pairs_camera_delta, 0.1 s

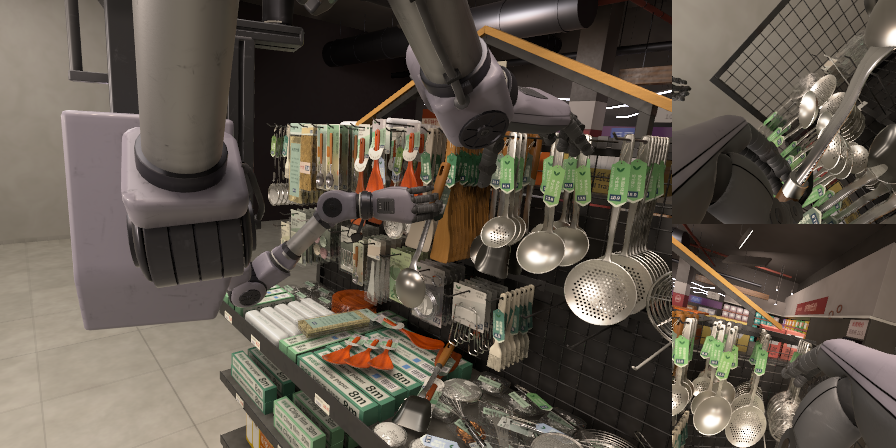R 254 -88 581, 28 66 70, 88 -47 9, 96, tips 15 -12 123, 26 105 124, 5 106 125, -16 106 122, -40 102 103. L 218 -39 966, 88 -17 45, -48 -19 86, 14, tips 16 -32 124, 22 -60 125, 5 -61 125, -12 -55 122, -30 -56 109. Base. Camera 709, 5 -98 -21

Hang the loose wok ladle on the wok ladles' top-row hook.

R: position x=+0 y=+0 z=+0 rotation rx=+0.0 ry=-0.1 rz=+0.0 thumb thumb_x=+0 thumb_y=+0 thumb_z=+0 index index_x=+0 index_y=+0 index_z=+0 ring ring_x=+0 ring_y=+0 ring_z=+0 | L: position x=+17 y=-49 z=-18 rotation rx=+1.8 ry=+1.1 rz=-2.4 grip=-14 thumb thumb_x=+4 thumb_y=-31 thumb_z=-14 index index_x=-2 index_y=+19 index_z=-8 middle middle_x=+0 middle_y=+10 middle_z=-4 ring ring_x=+0 ring_y=+4 ring_z=-2 little little_x=+0 little_y=-1 little_z=+0 | base forward=+0 left=+0 turn_left=+0.0
